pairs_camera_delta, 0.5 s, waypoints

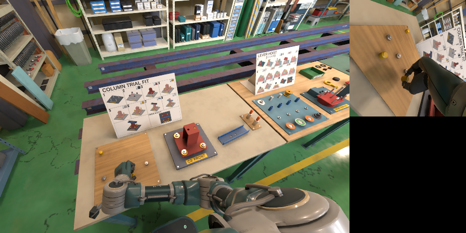R -199 273 627, 30 43 85, -61 -60 52, 5, tips 15 32 124, 16 59 125, 6 44 64, -10 41 57, -22 41 52. Base. Head -20 49. Camera 1558, 0 -65 -76

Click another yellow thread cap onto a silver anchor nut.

position x=+67 y=-83 z=+11 rotation rx=-0.3 ry=+2.7 rz=+3.5 grip=-5 thumb thumb_x=+2 thumb_y=+17 thumb_z=-5 index index_x=+2 index_y=-16 index_z=-6 middle middle_x=+0 middle_y=+0 middle_z=-1 ring ring_x=-1 ring_y=+2 ring_z=-2 little little_x=+0 little_y=+0 little_z=-1 | base forward=+0 left=+0 turn_left=+0.0
